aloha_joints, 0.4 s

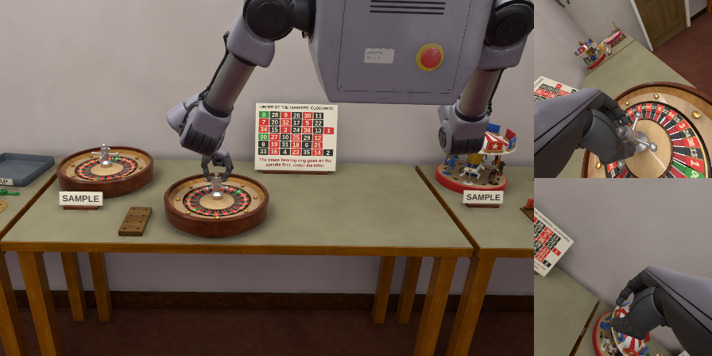R joints 22 8 122 0 -98 0, 532 -329 439, 15 -13 -98, 99 -3 16, 10, tips 15 29 124, 22 64 126, 5 44 74, -11 40 66, -27 38 59. L joints 14 25 75 61 -88 -87, 448 365 128, -1 1 -100, -18 98 1, 29, tips 15 -25 124, 22 -69 125, 5 -69 125, -11 -40 66, -27 -38 59. Torso joints 658. Base. Camera -889 249 764, 90 -3 -43, -2 -100 3
[0.248, 0.444, 1.303, 1.063, -1.543, -1.512, 0.31, 0.015, -0.025, 0.124, 0.022, -0.069, 0.125, 0.005, -0.069, 0.125, -0.011, -0.040, 0.066, -0.027, -0.038, 0.059, 0.385, 0.146, 2.130, 0.008, -1.713, 0.005, 0.10, 0.015, 0.029, 0.124, 0.022, 0.064, 0.126, 0.005, 0.044, 0.074, -0.011, 0.040, 0.066, -0.027, 0.038, 0.059, 0.658, 0.000, 0.000, 0.000]

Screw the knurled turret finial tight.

[-0.048, 0.433, 1.642, 0.776, -1.037, -0.606, 0.31, 0.015, -0.025, 0.124, 0.023, -0.070, 0.125, 0.005, -0.069, 0.125, -0.012, -0.040, 0.066, -0.027, -0.038, 0.059, 0.384, 0.146, 2.130, 0.006, -1.712, 0.003, 0.10, 0.015, 0.029, 0.124, 0.022, 0.064, 0.126, 0.005, 0.044, 0.074, -0.011, 0.040, 0.066, -0.027, 0.038, 0.059, 0.658, 0.000, 0.000, 0.000]
